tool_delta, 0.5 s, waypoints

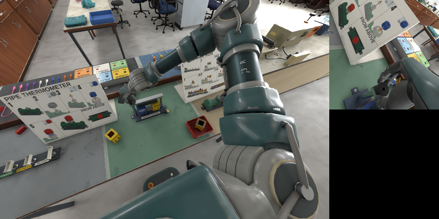R -189 490 363, 0 100 0, -86 0 51, 22, tips 14 26 124, 24 62 126, 7 64 125, -10 40 60, -21 39 55. Base. Head -24 57. Camera 657, 0 84 54, 100 0 0

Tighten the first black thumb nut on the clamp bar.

R500501501500500623485t503515496i498491497m499492497r500501496l500502497 B500500500 E502499
